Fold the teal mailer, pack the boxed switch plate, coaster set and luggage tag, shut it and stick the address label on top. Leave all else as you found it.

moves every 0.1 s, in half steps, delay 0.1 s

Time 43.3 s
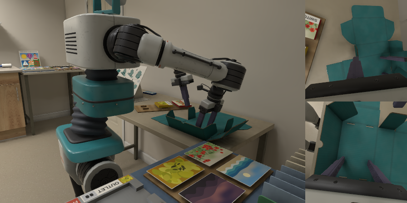C515 R565598495483597519575500566092e560517411 L548578544525597493565478427000e459511570

L414498535506500517500
L413510533506500517500
L413520531506502517500e452490524
L416532526506502517500
L419540523506500515500
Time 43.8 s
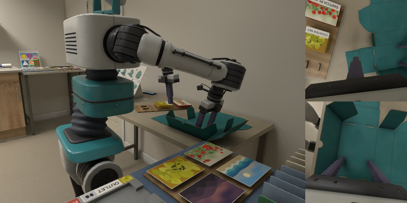C515 R565598495483597519575500566092e560517411 L524580553511599499566492426000e446508577

L426554519506500515500
L440564516506500517500
L463568511506502517500
L483564506506502515500
L495548503504500509500
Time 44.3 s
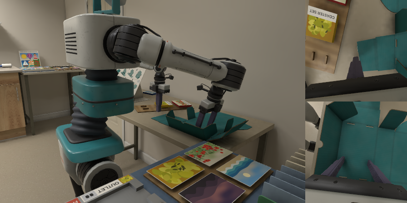C515 R565598495483597519575500566092e560517411 L510596556497600505566506425000e443514577

L500532500
L509516494
L514508489
L514502489492500494500
L512494489485500487500
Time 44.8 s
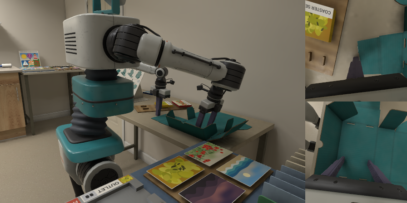C515 R565598495483597519575500566092e560517411 L511600555496600504566506425000e444516576

L507486496482500484500
L509480494479502482500
L510478491479500480500e454490513
L514474489479500480500e458486512
L517470486481500482500e465492508
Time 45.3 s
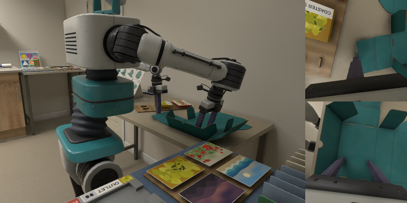C515 R565598495483597519575500566092e560517411 L511595555511598487566483427000e432514579

L520470481484500485500
L524472478489502490500
L524476478
L525482476
L528484473
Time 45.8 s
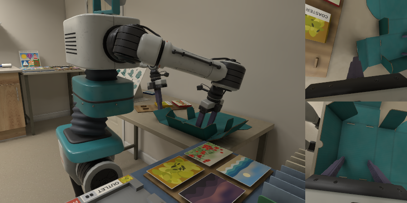C515 R565598495483597519575500566092e560517411 L515588551518596480564473428000e430513580

L527472473
L527456473
L530450468
L536450461
L543454455
